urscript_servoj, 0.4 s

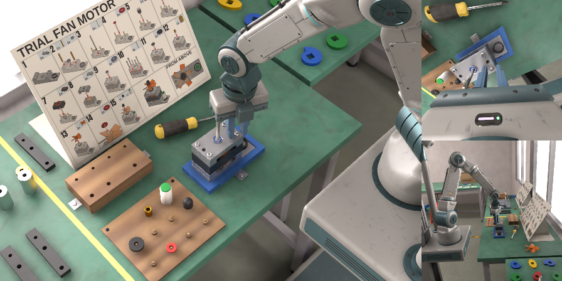R joints -65 21 -40 129 22 37 34, 384 190 111, 0 0 -100, -41 -91 0, 19. Torso joints 495. Base. Camera -168 802 1117, 45 -43 -78, -69 -72 0
servoj([-1.1366, 0.3599, -0.6960, 2.2442, 0.3859, 0.6541, 0.5883])
rq_move(211)
set_torso([0.495])
set_base([0.000, 0.000, 0.0000])

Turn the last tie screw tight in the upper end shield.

servoj([-0.9429, 0.3146, -0.4718, 2.2466, 0.2579, 0.6292, -0.1830])
set_base([0.000, 0.000, -0.0003])
